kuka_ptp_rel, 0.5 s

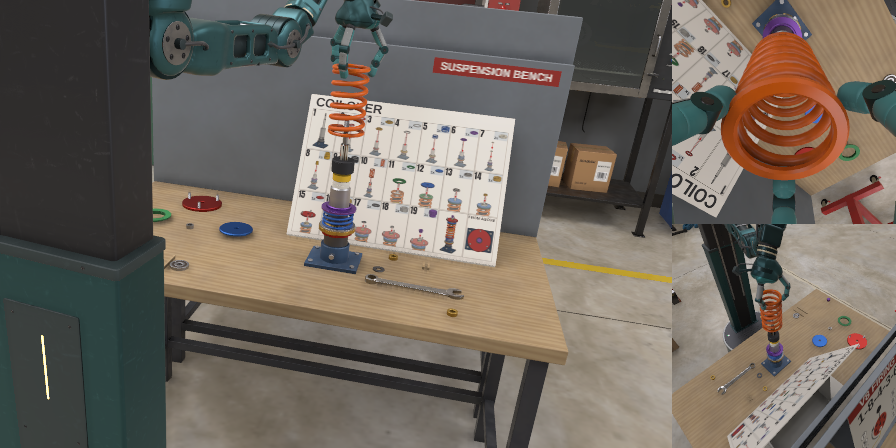R joints 10 81 55 -32 -107 -144, 656 -152 479, 0 2 -100, -45 89 2, 77, tips 0 -45 152, 43 25 152, -41 24 152. Torso joints 655. Base. Camera -758 -543 692, 89 25 -37, 30 -95 9

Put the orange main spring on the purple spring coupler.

PTP_REL {A1 -0.02, A2 -13.11, A3 7.39, A4 0.78, A5 4.88, A6 3.09}
GRIP(63.0)
